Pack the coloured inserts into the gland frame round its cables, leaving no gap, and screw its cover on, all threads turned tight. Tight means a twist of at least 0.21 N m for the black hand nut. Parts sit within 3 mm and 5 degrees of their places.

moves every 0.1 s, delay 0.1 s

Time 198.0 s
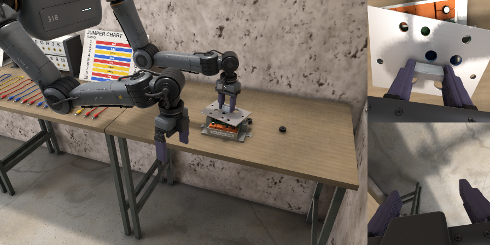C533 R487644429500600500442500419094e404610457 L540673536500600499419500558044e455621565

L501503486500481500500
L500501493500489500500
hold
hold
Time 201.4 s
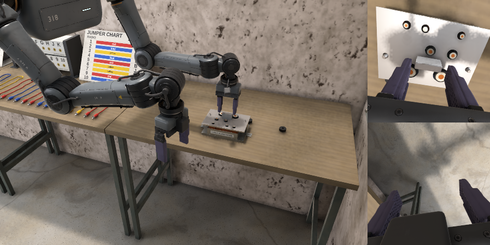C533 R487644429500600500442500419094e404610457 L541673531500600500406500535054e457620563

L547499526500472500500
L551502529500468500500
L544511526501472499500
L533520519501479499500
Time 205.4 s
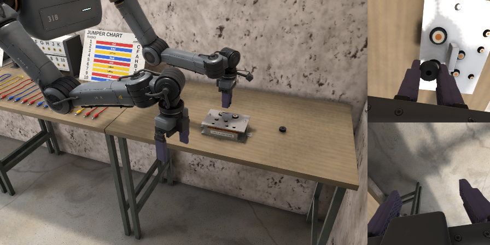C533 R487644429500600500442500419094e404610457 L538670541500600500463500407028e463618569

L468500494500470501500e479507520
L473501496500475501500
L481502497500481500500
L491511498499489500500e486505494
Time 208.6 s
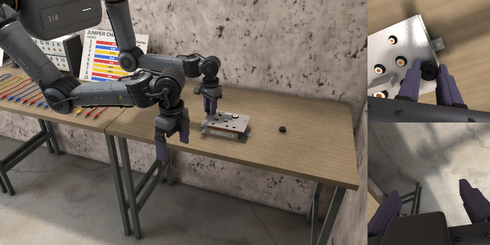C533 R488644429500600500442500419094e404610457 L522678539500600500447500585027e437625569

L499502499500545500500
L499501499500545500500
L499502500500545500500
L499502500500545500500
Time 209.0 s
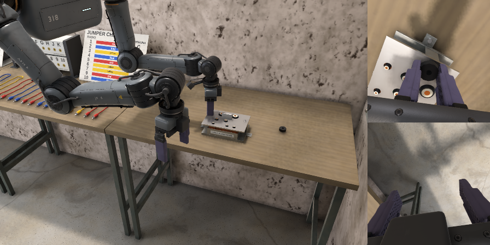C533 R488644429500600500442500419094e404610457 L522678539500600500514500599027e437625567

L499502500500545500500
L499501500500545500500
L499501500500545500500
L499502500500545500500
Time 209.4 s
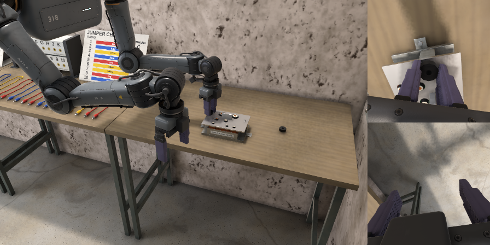C533 R488644429500600500442500419094e404610457 L522678539500600500574500567027e438625565

L499502500500544500500
L499502500500545500500
L499502500500545500500
L500502500500545500500
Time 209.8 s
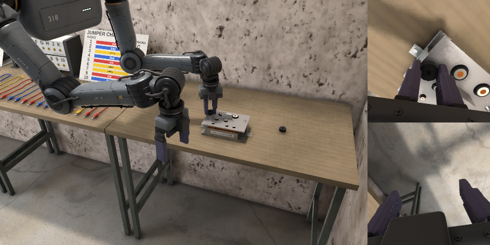C533 R488644429500600500442500419094e404610457 L522678539500600500600500503027e440624562

L500501500500545500500
L500501500500545500500
L500501500500545500500
L500501500500545500500
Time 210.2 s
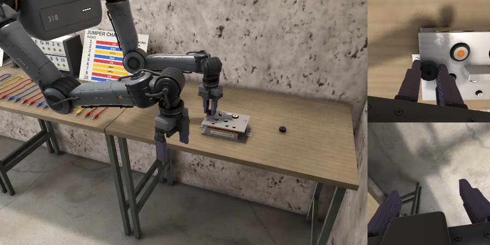C533 R487644429500600500442500419094e404610457 L522678539500600500579500438027e444623559

L500501500500543500500
L500501500500529500500
L500501500500511500500
hold
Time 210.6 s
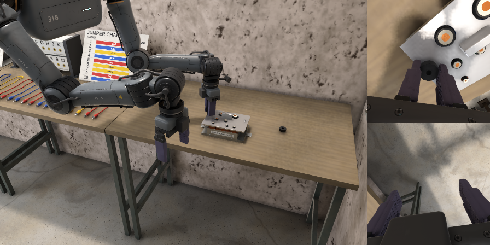C533 R487644429500600500442500419094e404610457 L522678539500600500530500405027e447622556

hold
L500500500500500500500
hold
hold
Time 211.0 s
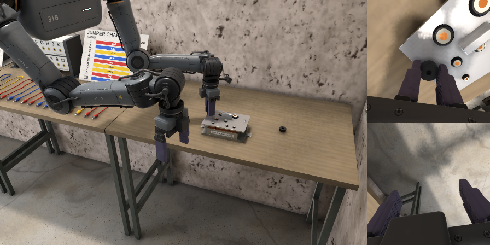C533 R487644429500600500442500419094e404610457 L522678539500600500528500404027e447622555

hold
L500500500500499500512
hold
hold
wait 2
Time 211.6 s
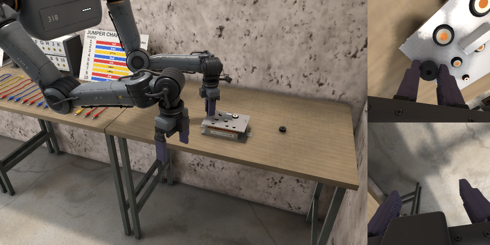C533 R487644429500600500442500419094e404610457 L522678539500600500528500404037e447622556

hold
L500500500500495500500
L500501500500474500500e488505512
L500501500500454500500
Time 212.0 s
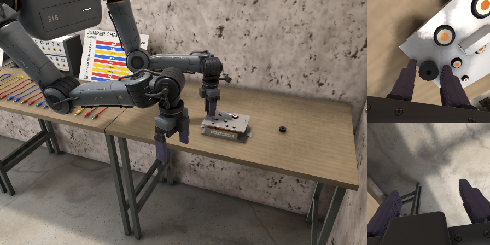C533 R487643429500600500442500419094e404610457 L522678539500600500537500407039e447622556

L500501501500446500500
L501500500500445500500
L501500499500446500500
L499501500501446500500
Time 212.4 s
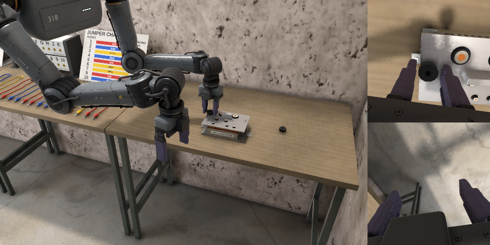C533 R487644429500600500442500419094e404610457 L522679539499600500593500463039e441624561

L500500500501446499500
L500500500500446499500
L500500500500446500500
L500501500500446500500
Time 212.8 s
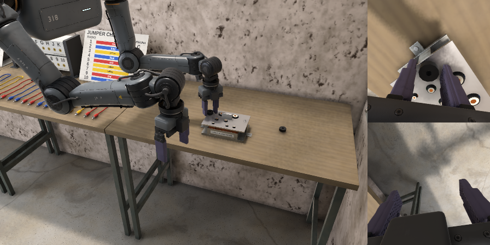C533 R487644429500600500442500419094e404610457 L522679539500600500590500544039e438625565

L500500500500446500500
L500500500500446500500
L500500500500445500500
L500500500500446500500
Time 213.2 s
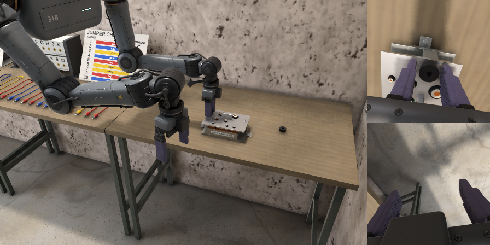C533 R487644429500600500442500419094e404610457 L522679539500600500527500596039e437625568

L500500500500446500500
L500501500500446500500
L500501500500446500500
L500500500500446500500
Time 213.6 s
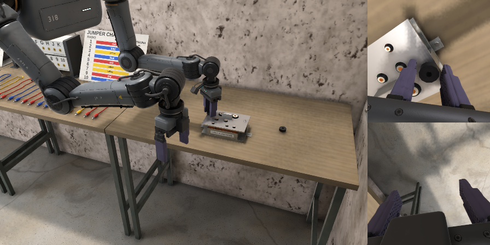C533 R487644429500600500442500419094e404610457 L522679539500600500446500584039e437625570

L501500500501446500500
L501500500501446500500
L500500500500445500500
L499500500500446500500
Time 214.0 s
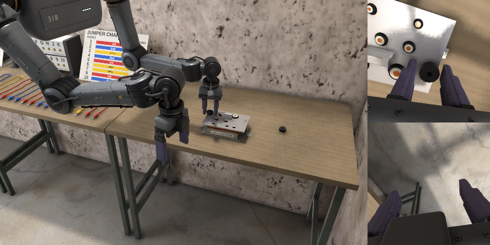C533 R487644429500600500442500419094e404610457 L522679539500600500401500516039e441625571

L500500500500446500500
L501500500500446500500
L500500500500446500500
L500500500500451500500
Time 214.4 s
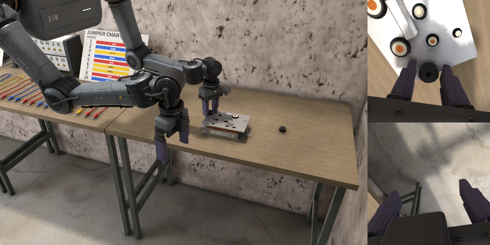C533 R487644429500600500442500419094e404610457 L522679539500600500422500437039e445624571

L500500500500471500500
hold
hold
hold
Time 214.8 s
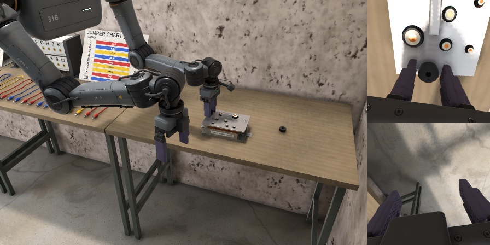C533 R487644429500600500442500419094e404610457 L522679539500600500450500414039e448623571

L501500500501500500461
hold
hold
hold
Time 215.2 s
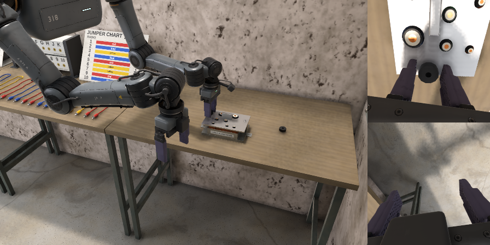C533 R487644429500600500442500419094e404610457 L522679539500600501450500414034e449623571

hold
hold
L500500500499506500500
L500500500499526500500
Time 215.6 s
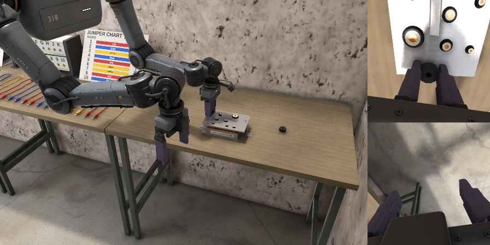C533 R487644429500600500442500419094e404610457 L522679539500600500449500414027e449623571

L500500500500545500500
L500500500500553500500
L500500500500555500500
L500500500500555500500
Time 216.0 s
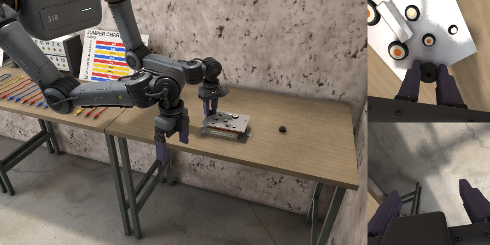C533 R487644429500600500442500419094e404610457 L522679539500600500406500466027e445624571

L500500500500554500500
L500500501500554500500
L500500501500554500500
L501500500500554500500
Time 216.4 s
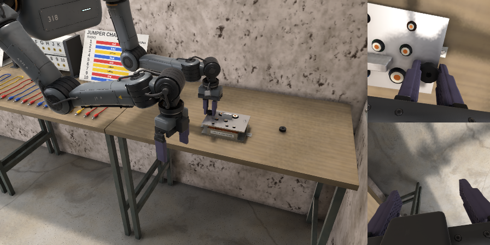C533 R487644429500600500442500419094e404610457 L522679539500600500412500547027e440625571

L501500500500554500500
L501500500500554500500
L501500500500555500500
L501500500500555500500
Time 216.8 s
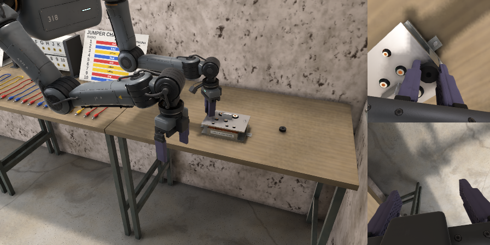C533 R487644429500600500442500419094e404610457 L522679539500600500476500597027e437625570

L501500500500554500500
L501500500500554500500
L501500500500555500500
L501500499500554500500
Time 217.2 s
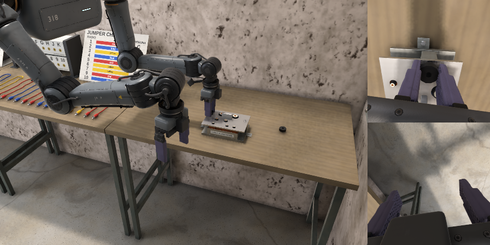C533 R487644429500600500442500419094e404610457 L522679539500600500557500582027e437625568

L501500499500554500500
L501500499500555500500
L501500499500555500500
L500500499500554500500e510498491
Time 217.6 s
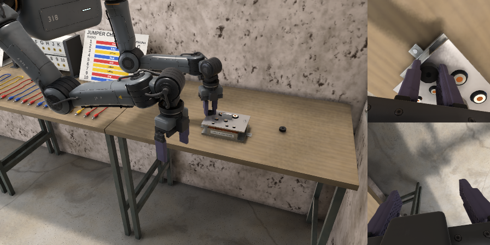C533 R487644429500600500442500419094e404610457 L522679539500600500599500512027e438625565

L500500499500554500500
L500500499500554500500
L500500499500555500500
L500500499500555500500
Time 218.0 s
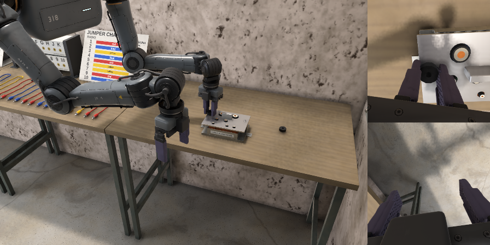C533 R487644429500600500442500419094e404610457 L522679539500600500576500435027e442624562

L500500499500549500500e505498496
L500500499500528500500
L500500499500509500500
hold
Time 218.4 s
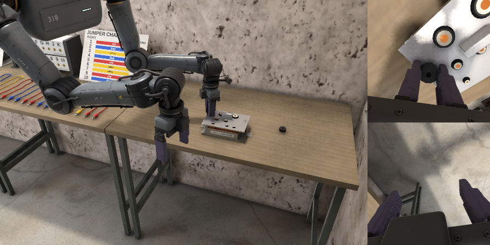C533 R487644429500600500442500419094e404610457 L522679539500600500528500404027e445623560

hold
L499500499500500500512
hold
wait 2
L500500500
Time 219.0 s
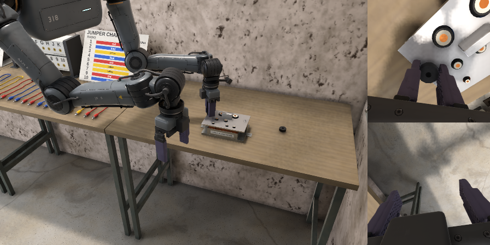C533 R487644429500600500442500419094e404610457 L522679539500600500527500404035e445623560

hold
L500500501500494500500
L500499500500474500500
L500500500500455500500
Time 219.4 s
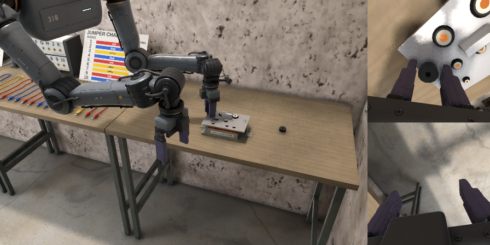C533 R487644429500600500442500419094e404610457 L522679539500600500531500405039e445623560

L500500500500447500500
L500499500500445500500
L500500500500446500500
L500500500500446500500
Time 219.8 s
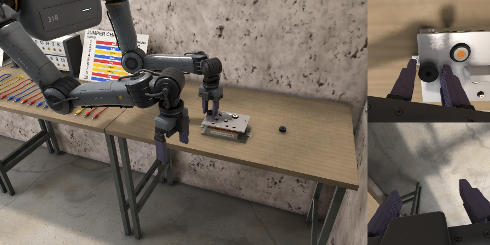C533 R487644429500600500442500419094e404610457 L522679539500600500588500453039e441624562

L500500501500446500500
L500499500500446499500
L500500500500446500500
L500500500500446500500
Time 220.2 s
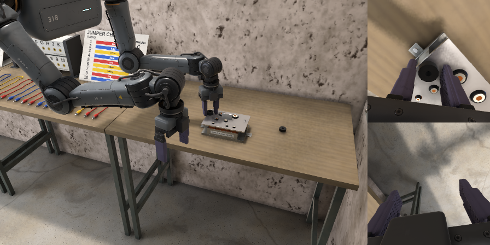C533 R487644429500600500442500419094e404610457 L522679539500600500594500534039e437625565

L500499500500446500500
L499500500500446500500
L500500500500446500500
L501500500500446500500
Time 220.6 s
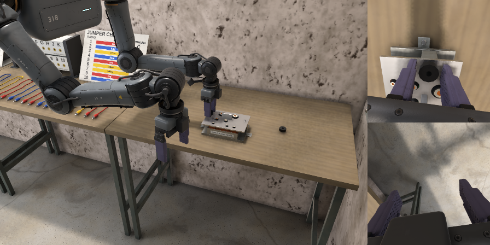C533 R487644429500600500442500419094e404610457 L522679539500600500538500593039e436625568

L500500500500446500500
L499500500500446500500
L500500500500446500500
L500500500500446500500
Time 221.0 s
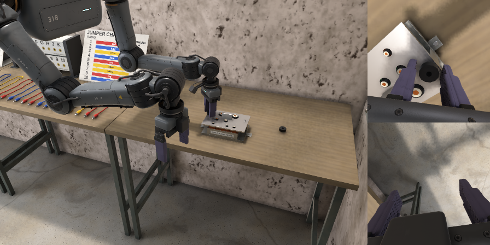C533 R487644429500600500442500419094e404610457 L522679539500600500456500590039e437625570

L500499500500446500500
L500499500500446500500
L500499500500446500500
L500500500500446501500
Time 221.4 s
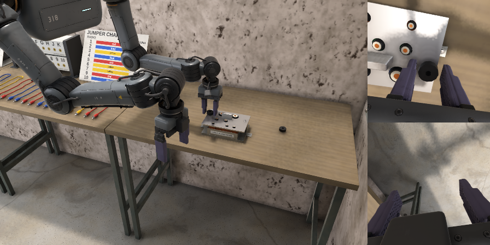C533 R487644429500600500442500419094e404610457 L522679539501600500404501528039e441625571

L500500500500446501500
L500500499500446500500
L500500500500446500500
L500500500500451500500
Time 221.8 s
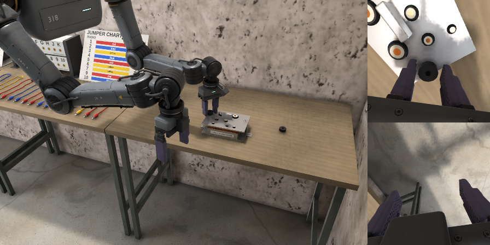C533 R487644429500600500442500419094e404610457 L522679539500600500415500447039e446624572

L501499500501471500500
hold
hold
hold
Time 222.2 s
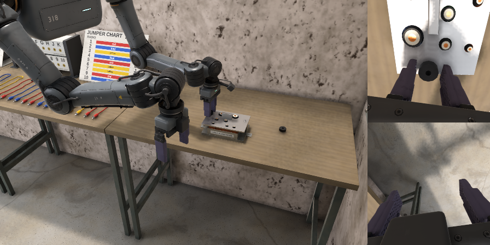C533 R487644429500600500442500419094e404610457 L522679539500600501449501414039e450623572

L500500500499500500461
L500500500
hold
hold
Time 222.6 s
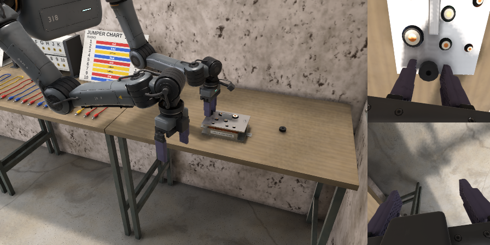C533 R487644429500600500442500419094e404610457 L522679539500600500449500414039e449623572

L500500500
hold
L500500499500506500500
L500500499500526500500
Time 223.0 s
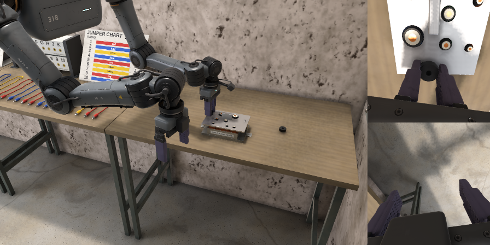C533 R487644429500600500442500419094e404610457 L522679539500600500448500414027e449623572

L500500499500545500500
L499500500500553500500
L499500499500554500500
L500500499500554500500
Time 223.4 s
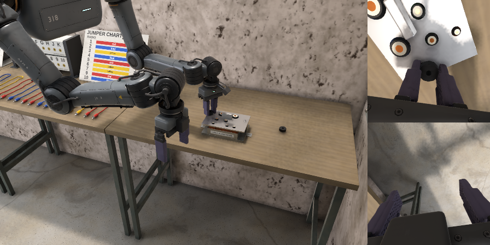C533 R487644429500600500442500419094e404610457 L522679539500600500410500457027e445624572

L500500499500555500500
L500500499500555500500
L500500499500554500500
L500500499500554500500
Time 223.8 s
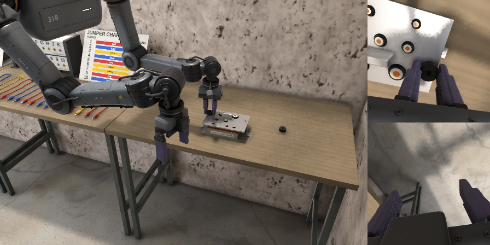C533 R487644429500600500442500419094e404610457 L522679539500600500408500539027e441625571

L500500499500554500500
L500500499500554500500
L500500499500554500500
L500500499500554500500
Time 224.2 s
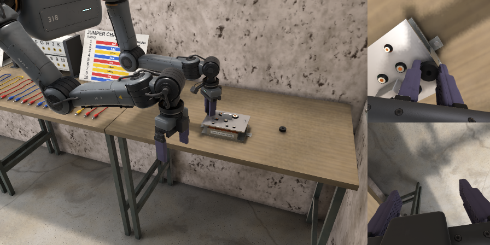C533 R487644429500600500442500419094e404610457 L522679539500600500467500594027e438625570

L500500499500554500500
L500500499500555500500
L500500499500555500500
L500500499500554500500
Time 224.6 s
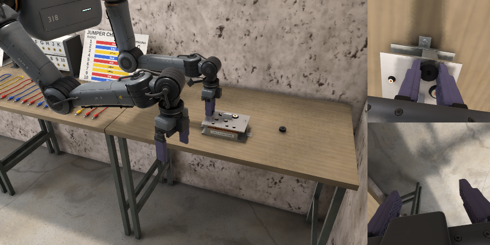C533 R487644429500600500442500419094e404610457 L522679539500600500549500587027e437625568

L500500499500554500500
L500500499500554500500
L500500499500554500500
L500500499500554500500
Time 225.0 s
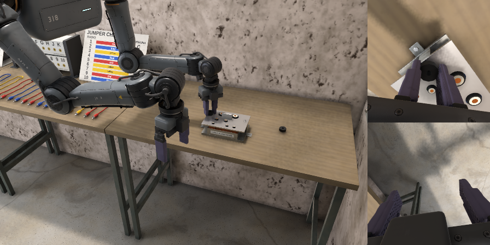C533 R487644429500600500442500419094e404610457 L522679539500600500597500522027e438625565

L500500499500555500500
L500500499500555500500
L500500499500554500500e512496491
L500500499500554500500
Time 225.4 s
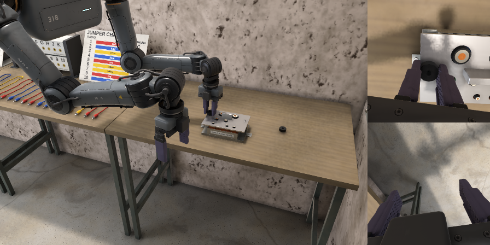C533 R487644429500600500442500419094e404610457 L522679539500600500582500442027e440625562

L500500499500549500500
L500500499500529500500
hold
hold
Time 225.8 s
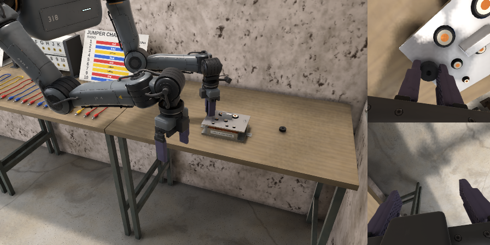C533 R487644429500600500442500419094e404610457 L522679539500600500528500404027e445623559

L499500499500500500512
hold
hold
hold
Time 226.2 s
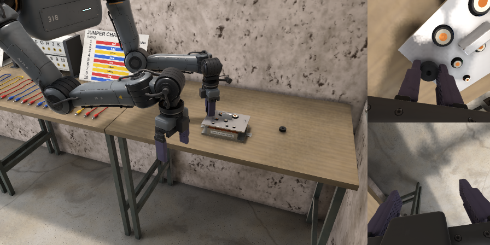C533 R487644429500600500442500419094e404610457 L522679539500600500526500404028e445623559

hold
L501500501500484500500
L501500501500462500500
L500500501500449500500
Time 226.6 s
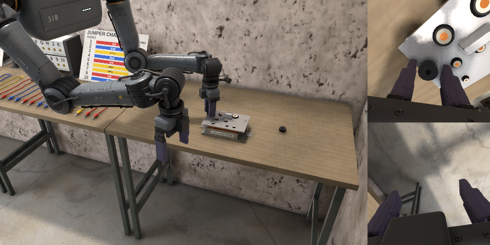C533 R487644429500600500442500419094e404610457 L522679538500600500536500407039e444623560

L499500500500446500500
L500500500500446500500
L500500500500446500500
L500500500500446500500
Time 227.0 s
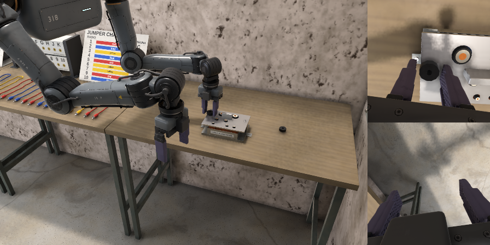C533 R487644429500600500442500419094e404610457 L522679539500600500592500462039e440624563

L500500500500446500500
L500500500500446500500
L500500500500446500500
L500500500500446500500
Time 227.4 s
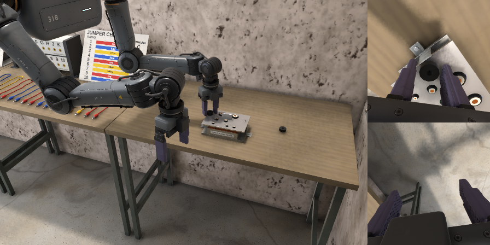C533 R487644429500600500442500419094e404610457 L522679539500600500590500543039e437625566

L500500500500446500500
L500500500500446500500
L500500500500446500500
L500500500501446500500
